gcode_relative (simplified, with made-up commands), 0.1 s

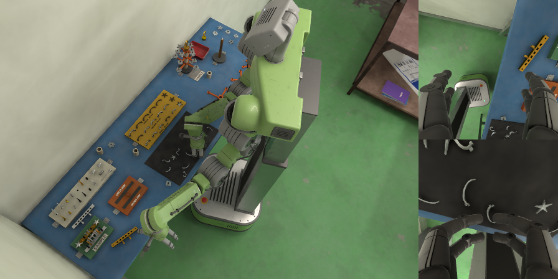R 217 60 11, -20 -1 -98, 3 -100 0, 14, tips 18 -15 131, 18 15 131, -18 15 131, -18 -14 131. L 297 533 129, 0 0 -100, 98 -18 0, 126, tips 18 74 147, 18 -74 147, -18 -74 147, -18 74 147. Base. Camera 150 791 1505, 2 -47 -88, -97 -21 9

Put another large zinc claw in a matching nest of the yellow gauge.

T1 G91 G1 X0.0 Y-0.6 Z-1.6 A0.0 B0.0 C0.0 S8.9
T1 M100 (thumb) 0.0 3.9 0.0
T1 M100 (index) 0.0 -4.1 0.1
T1 M100 (middle) 0.0 -3.1 0.1
T1 M100 (ring) 0.0 3.1 0.1
